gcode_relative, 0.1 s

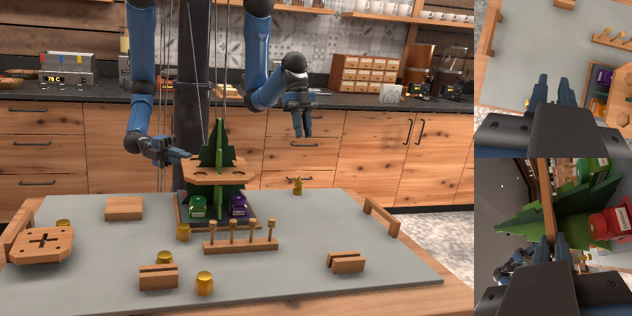R 460 -78 153, 71 70 0, 0 1 -100, 12. L 537 262 261, 52 5 -85, 6 -100 -2, 20. Base. Camera 1496 -185 541, -91 24 -34, 22 97 8

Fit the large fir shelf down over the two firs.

T1 G91 G1 X0.0 Y-0.1 Z-3.8 A0.0 B0.0 C0.0 S0.5
